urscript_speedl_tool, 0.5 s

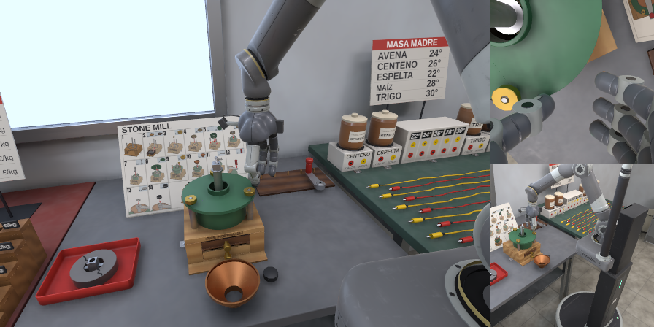R 24 347 646, 0 100 0, 30 0 95, 41, tips 0 -31 175, 30 32 178, 0 33 178, -30 32 178. Base. Camera 533, -1 44 90, 100 3 0

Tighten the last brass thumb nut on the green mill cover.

speedl(in_tool([-0.025, -0.090, -0.001, 0.00, 0.00, 0.00]), a=5)
rq_move(181)
set_thumb([0.000, -0.003, 0.001])
set_index([0.000, 0.000, 0.000])
set_middle([0.000, 0.000, 0.000])
set_ring([0.000, 0.000, 0.000])
set_base([0.000, 0.000, 0.000])
